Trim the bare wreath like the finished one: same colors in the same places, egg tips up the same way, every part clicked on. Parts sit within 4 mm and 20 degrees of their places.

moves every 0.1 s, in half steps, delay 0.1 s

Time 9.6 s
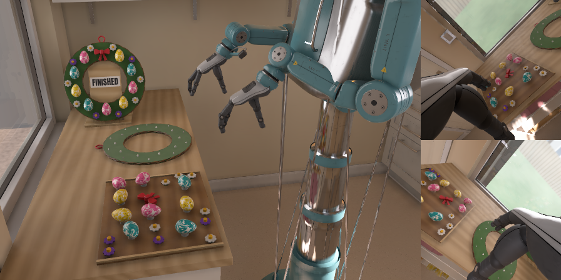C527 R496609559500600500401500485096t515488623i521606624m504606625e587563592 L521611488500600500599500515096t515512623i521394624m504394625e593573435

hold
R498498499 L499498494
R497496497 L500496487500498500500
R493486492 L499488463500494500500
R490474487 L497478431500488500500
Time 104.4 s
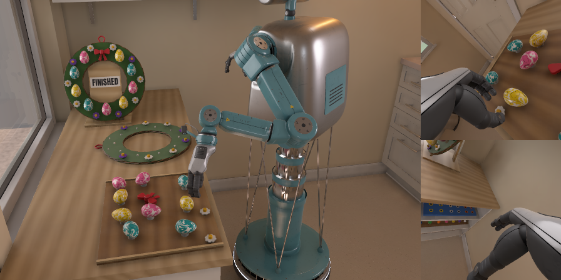C527 R531632698500600500423500564096t515488623i521606624m504606625e596639682 L490662479500600501517499599038t515480624i524427625m506427625e568623506

L510516488
hold
L499504502
hold
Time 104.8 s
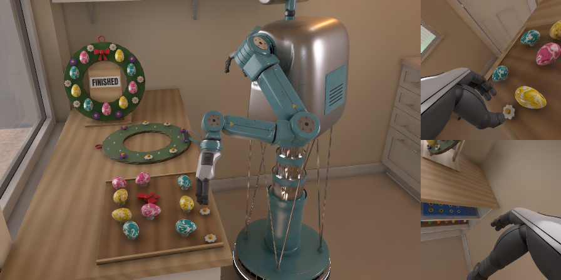C527 R531632698500600500423500564096t515488623i521606624m504606625e596639682 L493664476500600500512500599038t515480624i524427625m506427625e569624506

hold
hold
L500516503494500501500t500497500i500502500m500502500
L501532506490500502500t500494500i500504500m500504500
L502544504487500503500
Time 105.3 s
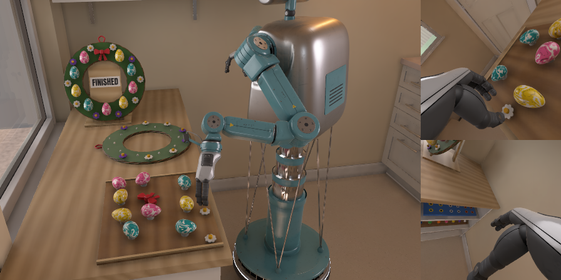C527 R531632698500600500423500564096t515488623i521606624m504606625e596639682 L493668476499600496512504599031t515476624i524430625m506430625e569625508

L500546503489500501500t500495500i500504500m501504500
L500538503t500496500i500504500m501504500
L500524500497500500500t500496500i500504500m500504500
L501512498t500496500i500504500m500504500
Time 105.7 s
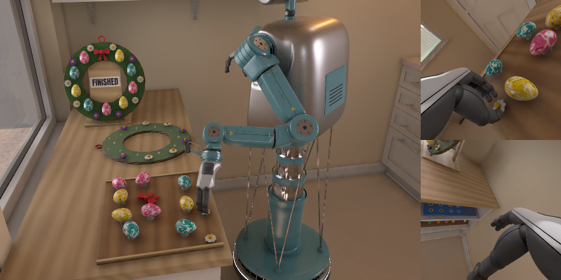C527 R531632698500600500423500564096t515488623i521606624m504606625e596639682 L493675476499600491512509599023t515471624i524434625m507434625e570628512

L500504500t500496500i500504500m500504500
Lt500496500i500504500m500504500
Lt500496500i500504500m500499500
L500504500t500496500i500504500m500499500
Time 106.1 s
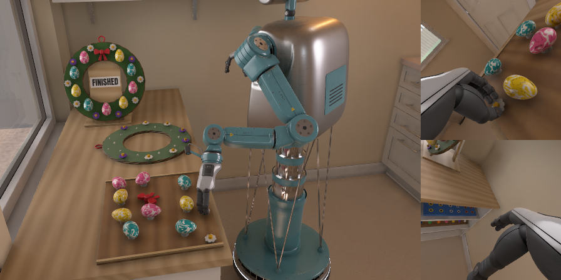C527 R531632698500600500423500564096t515488623i521606624m504606625e596639682 L493675476499600491512509599014t515467624i524438625m507437625e570628512

L500506500t500501500i500504500
Li500505500
Lt500497499i500501499m500501499
Lt501493498i499502499m500503499
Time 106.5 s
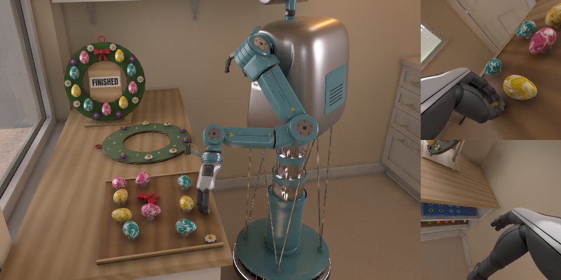C527 R531632698500600500423500564096t515488623i521606624m504606625e596639682 L493675476499600491512509599013t515467624i524440625m507436625e570628512

Lt501492498
Lt501492498i499503499
L500504500
L500490500
